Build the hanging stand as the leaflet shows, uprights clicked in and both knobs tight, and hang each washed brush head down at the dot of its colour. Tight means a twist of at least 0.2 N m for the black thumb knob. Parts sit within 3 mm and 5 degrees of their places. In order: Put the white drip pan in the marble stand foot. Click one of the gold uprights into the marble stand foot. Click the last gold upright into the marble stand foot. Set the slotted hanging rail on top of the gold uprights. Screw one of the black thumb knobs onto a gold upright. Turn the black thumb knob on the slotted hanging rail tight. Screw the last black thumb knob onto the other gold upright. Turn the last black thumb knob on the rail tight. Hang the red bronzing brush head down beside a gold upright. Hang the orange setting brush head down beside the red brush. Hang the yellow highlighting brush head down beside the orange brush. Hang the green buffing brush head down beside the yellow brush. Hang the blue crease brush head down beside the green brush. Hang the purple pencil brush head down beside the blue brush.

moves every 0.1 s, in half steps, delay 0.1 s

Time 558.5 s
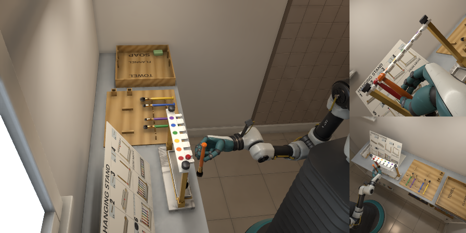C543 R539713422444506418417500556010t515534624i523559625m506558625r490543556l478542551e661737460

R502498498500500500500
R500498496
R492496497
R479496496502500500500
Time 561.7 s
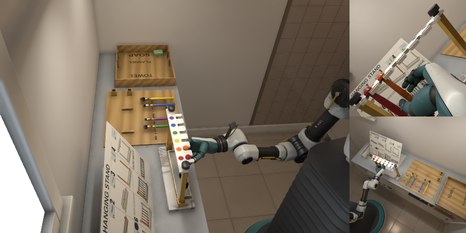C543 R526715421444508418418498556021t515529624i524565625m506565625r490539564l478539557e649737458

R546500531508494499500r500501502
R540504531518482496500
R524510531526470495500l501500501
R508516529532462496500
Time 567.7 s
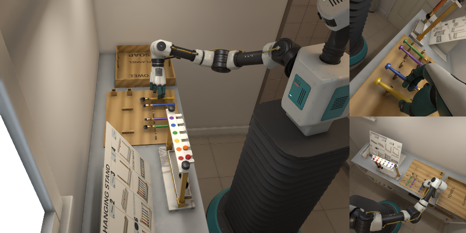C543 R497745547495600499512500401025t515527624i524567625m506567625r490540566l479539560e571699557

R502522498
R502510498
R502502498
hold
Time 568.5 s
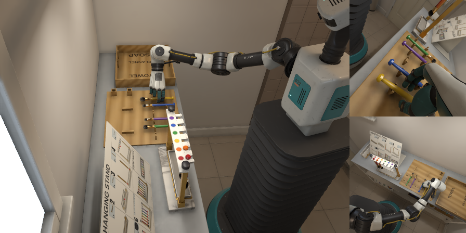C543 R497749547494600499512500401025t515527624i524567625m506567625r490540566l479539560e571700555

Rt500504500i500496500m500495500r499500500l499500500
Ri500496500m500495500r500500501l500500501
Rt500501501i500496500m500496500r500500501l500500501
Rt500502500i500496500m500495500
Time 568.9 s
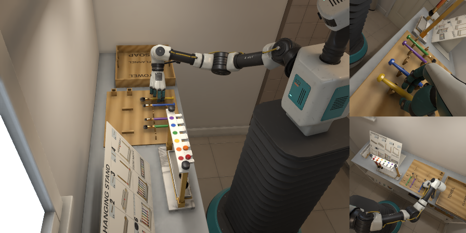C543 R497749547494600499512500401016t515531624i524562625m506561625r490540566l479539560e571700555

Rt500503500i500495500m500495500
Rt500504500i500495500m500495500
R504496500t500499500i500495500m500501500
Rt500501500i500498500m500499500
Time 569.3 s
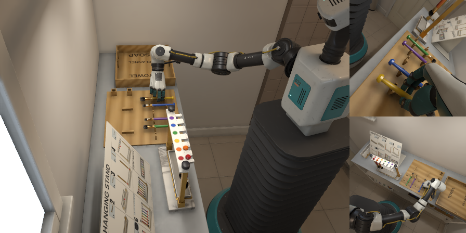C543 R497749547494600499512500401011t515532625i524557626m506558626r490540566l478539560e571700555

Rt500506498i499499499m500497498r500500499
Rt501511497i499497498m500494498r500500497l501500497
Rt501513496i499495498m500494497
Rr500500497
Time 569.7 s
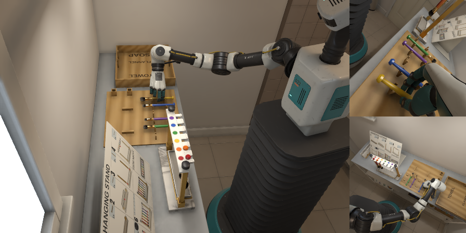C543 R497749547494600499512500401009t515534624i524557625m507558625r490540564l479539557e571700556

R504488498t501511497r500500497l501500497
R504476498
R502458498m499494498r500500497
R502442498500502500500r500500497l500500498
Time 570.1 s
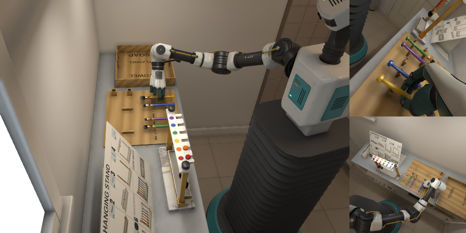C543 R497745547494600499512500401009t515534624i524557625m507558625r490540561l479539555e571699557

R497434492498512498500
R492436487493526493500
R485452478489542489500r500501498l500501498
R480468470486556488500
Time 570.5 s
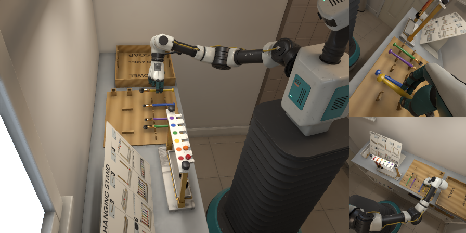C543 R495733544498600496493496400009t515534624i524557625m506557626r491540558l479540553e572695561

R478478468486564484500
R476480469484566484500r499501499l500501499
R476482467484566484500
R478482466484568484500
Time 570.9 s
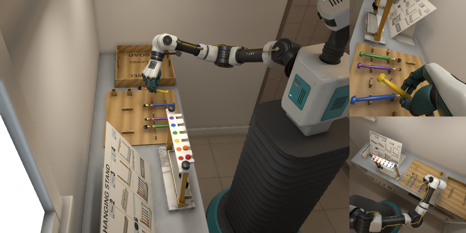C543 R489729537506598483447489416009t515534624i524557625m506557626r490541556l478541551e576695564

R478482468484566486500r500502499l500501500
R480484470486560488500
R485486478489544489500
R492490485493528493500
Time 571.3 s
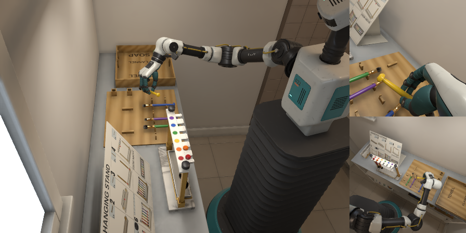C543 R485726531506595471416489447009t515534624i524557625m506557626r490543556l478542551e580697566

R497494490498514498500
hold
hold
R504496500500500500500
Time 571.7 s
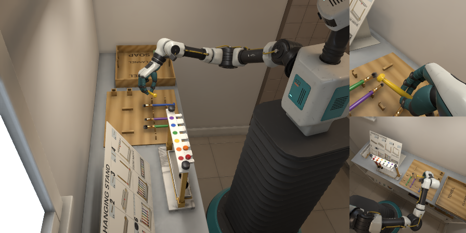C543 R484726529505595469412490453009t515534624i524557625m506557626r490543556l478542551e580698566

hold
hold
B499506498
B498516494
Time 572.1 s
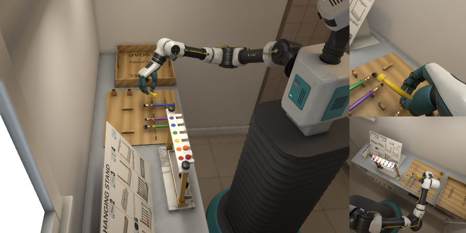C543 R484726530505595469412490453009t515534624i524557625m506557626r490543556l478542551e581698565

B498527489
B497537485
B496545482
B495553479
